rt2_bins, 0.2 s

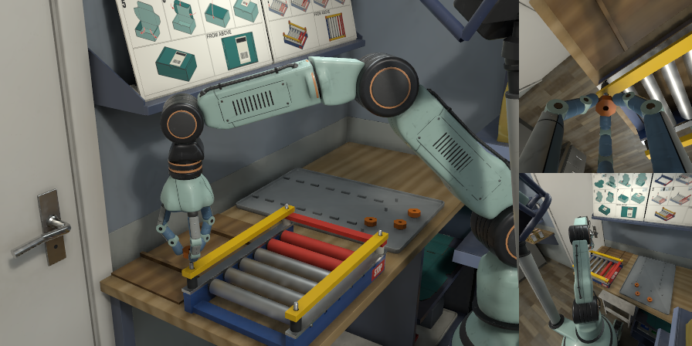R 497 274 983, 0 0 -100, -97 -25 0, 26, tips 0 -21 147, 18 10 146, -19 11 146. Base. Camera -49 1118 1527, 40 -84 -37, -90 -43 -1

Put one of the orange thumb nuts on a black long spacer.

0 128 128 125 128 127 128 234 128 128 128 128 129 128 128 128 128 128 128 128
